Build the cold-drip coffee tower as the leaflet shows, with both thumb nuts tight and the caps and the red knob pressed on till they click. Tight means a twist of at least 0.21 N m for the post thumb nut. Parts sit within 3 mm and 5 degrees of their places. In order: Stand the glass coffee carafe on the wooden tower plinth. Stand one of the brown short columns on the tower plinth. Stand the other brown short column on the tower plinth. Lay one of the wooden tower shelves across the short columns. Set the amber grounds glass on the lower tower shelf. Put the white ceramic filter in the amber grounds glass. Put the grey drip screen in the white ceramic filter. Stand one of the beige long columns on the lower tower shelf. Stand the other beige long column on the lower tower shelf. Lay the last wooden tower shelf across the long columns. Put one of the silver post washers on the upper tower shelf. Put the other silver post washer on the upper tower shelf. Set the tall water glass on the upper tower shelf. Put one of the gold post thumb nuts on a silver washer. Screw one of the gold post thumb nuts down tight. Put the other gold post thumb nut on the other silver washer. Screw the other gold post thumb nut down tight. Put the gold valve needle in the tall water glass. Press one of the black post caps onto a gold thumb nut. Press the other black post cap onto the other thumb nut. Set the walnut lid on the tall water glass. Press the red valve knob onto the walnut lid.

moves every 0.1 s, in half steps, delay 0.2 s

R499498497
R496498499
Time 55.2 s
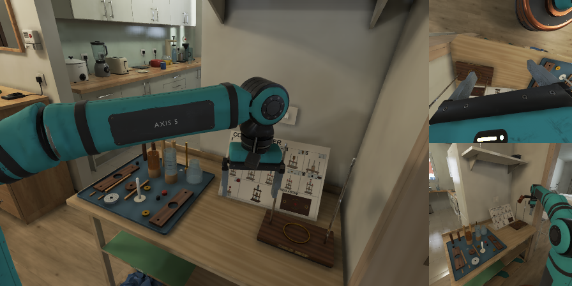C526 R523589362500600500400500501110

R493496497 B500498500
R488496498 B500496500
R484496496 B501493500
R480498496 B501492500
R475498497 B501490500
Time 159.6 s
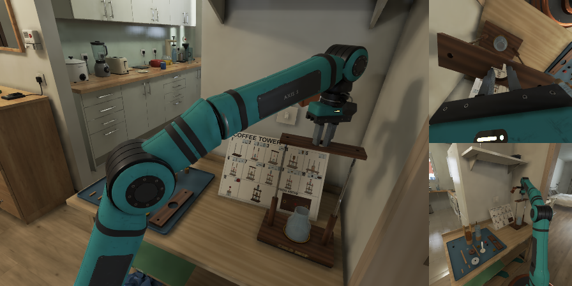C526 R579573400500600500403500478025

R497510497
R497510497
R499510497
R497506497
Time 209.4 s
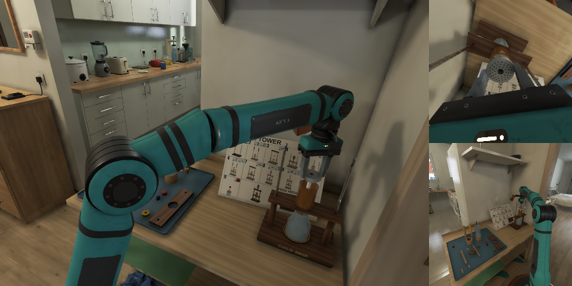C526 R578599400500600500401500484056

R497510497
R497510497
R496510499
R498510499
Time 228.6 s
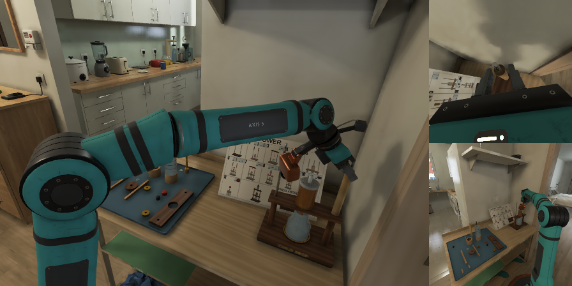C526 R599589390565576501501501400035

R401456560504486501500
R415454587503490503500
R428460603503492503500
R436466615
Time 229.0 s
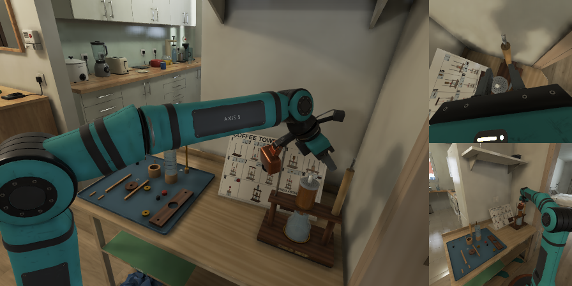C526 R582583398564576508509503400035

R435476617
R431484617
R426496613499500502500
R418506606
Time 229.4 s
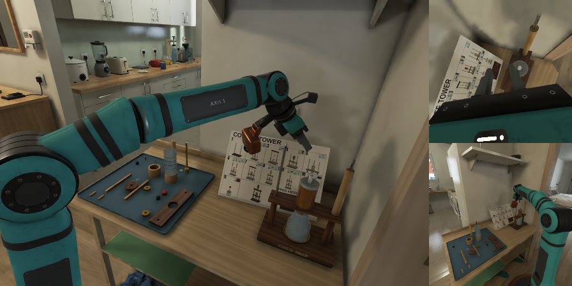C526 R571578417563577510511504401035

R410514598500502500500
R401522588
R397528582501502498503
R395532577500502500500
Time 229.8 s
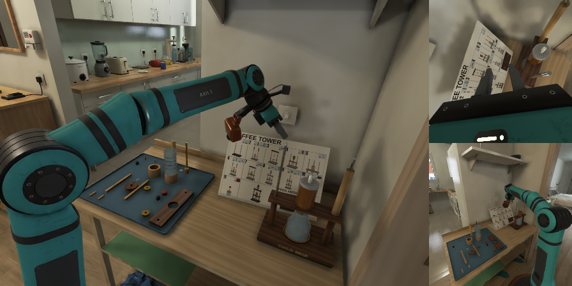C526 R557579436563577509510503401035

R393536572500502500500
R391536571500504500500
R391538569
R391538571500502500500
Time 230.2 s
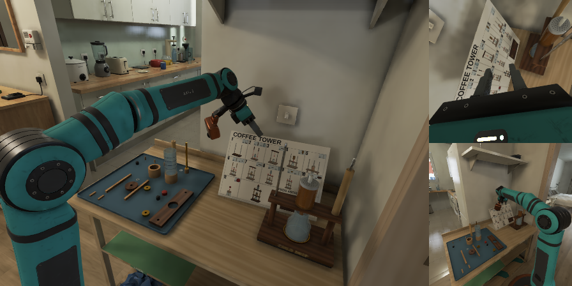C526 R539585450564576508508503400038

R393538572500502500500
R391536571
R393536572499502502500
R393536572498502499500
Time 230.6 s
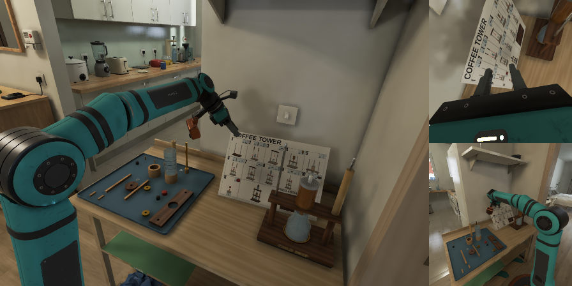C526 R520592463565576506506502400038

R393538572498504499500
R391540571
R391538569
R391540569499502502500
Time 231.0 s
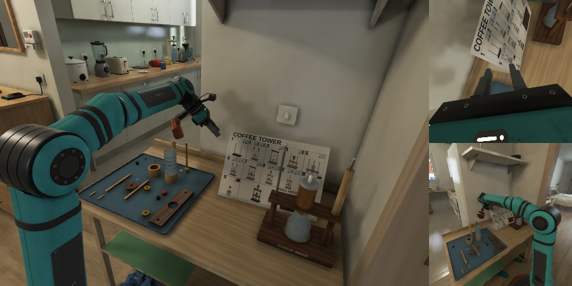C526 R501599477565576504504501400038

R391538569500504500500
R391542569
R391542569500502500500
R393544566500502500500
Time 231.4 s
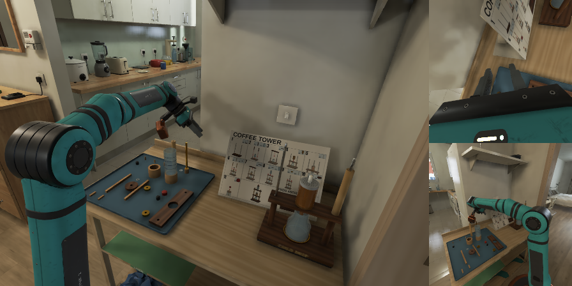C526 R483607489565576502502501400038

R396544565500502500500
R405544557500504500500
R419540548
R439530534
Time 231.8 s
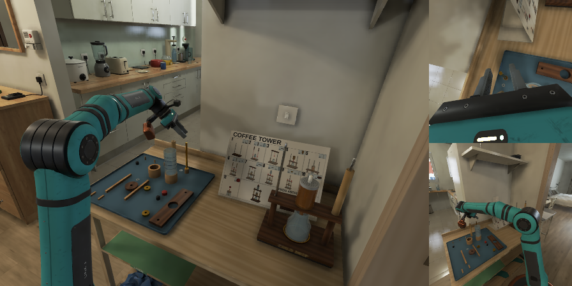C526 R464615502566575501501501400038

R460520521499500502500
R479510511
hold
R498500499500500500500
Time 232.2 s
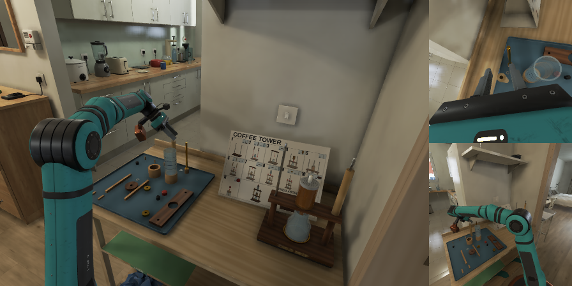C526 R454620508566575500500500400038

hold
hold
hold
hold
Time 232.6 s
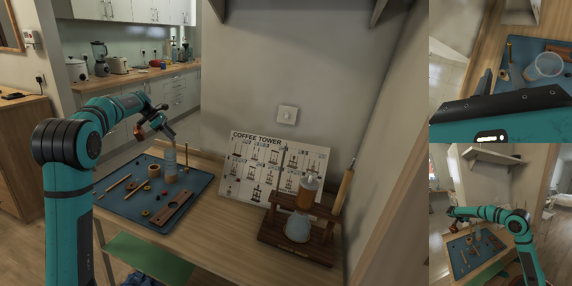C526 R453621508566575500500500400038

R503498499
hold
R503498499
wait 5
R501506498
R501518498
R501532498
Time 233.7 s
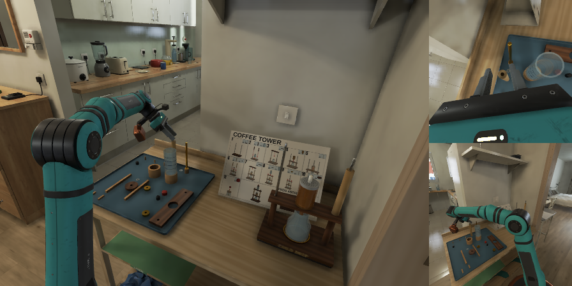C526 R453621508566575500500500400038

R501540498
R501538498
R499530497
R499516497
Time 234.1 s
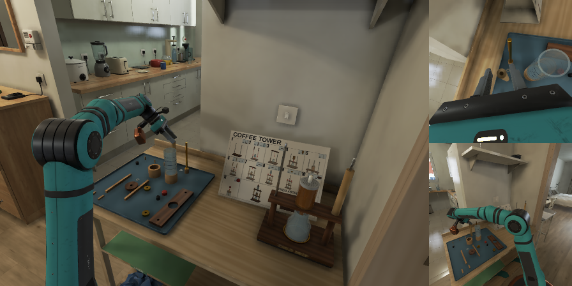C526 R454627508566575500500500400038

hold
hold
R501496498500500500474
hold
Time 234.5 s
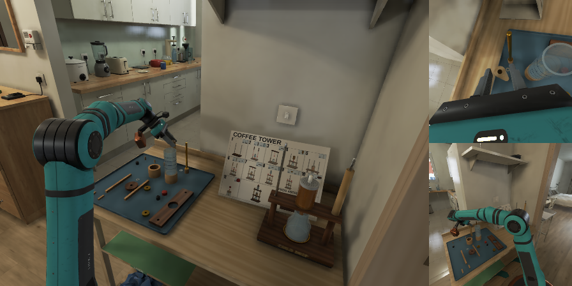C526 R453630508566575500500500400038

hold
hold
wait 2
R499480497
R501462498
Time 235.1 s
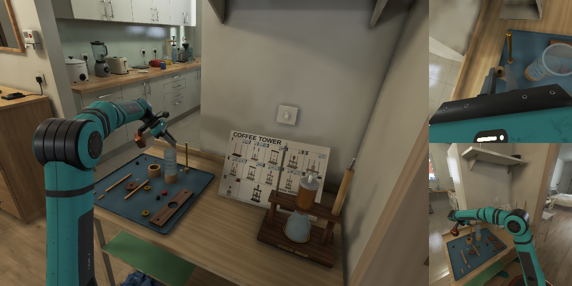C526 R454630508566575500500500400020

R502436494
R507422488
R521412467500502500500
R538410446499502502500
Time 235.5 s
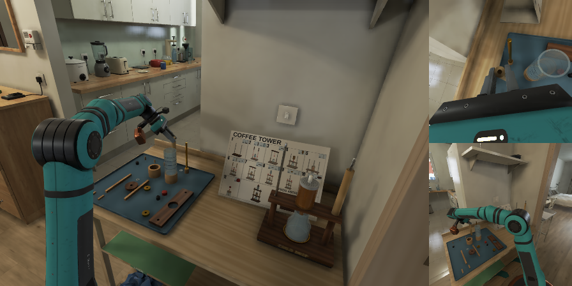C526 R454621508566576500500500400020

R555412425
R565414416
R572418414
R578420416
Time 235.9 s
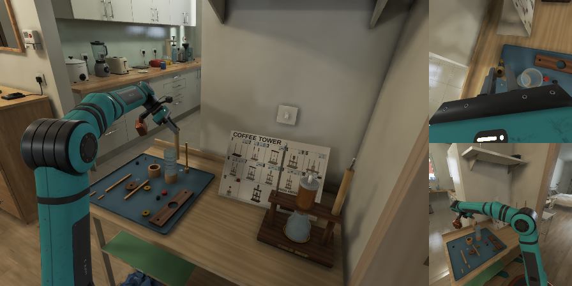C526 R462606497565576499499500400020

R581422418
R583422419
R583422419
R585424419
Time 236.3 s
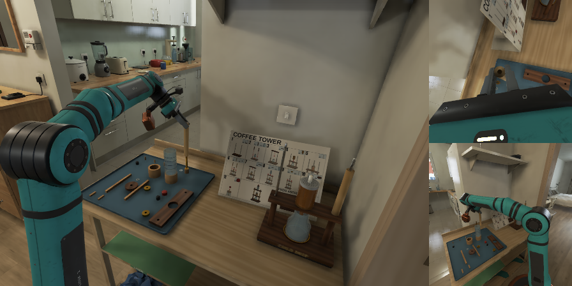C526 R476593482565576499499500400020

R587424420
R587426420
R587424420
R586424422
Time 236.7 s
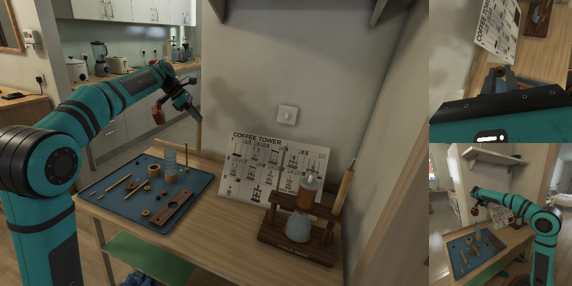C526 R491580468564576499499500400020

R588424423
R588426423
R588426423
R587424420
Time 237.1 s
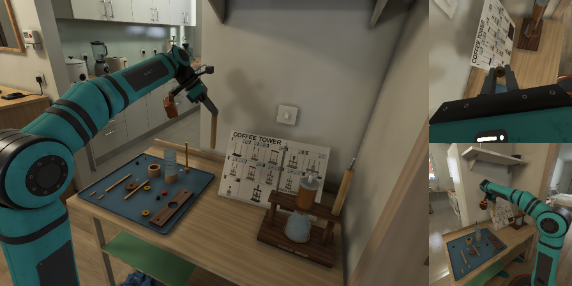C526 R507567455564577499499500400020

R587424420
R588426423
R588426423
R588426423500502496500
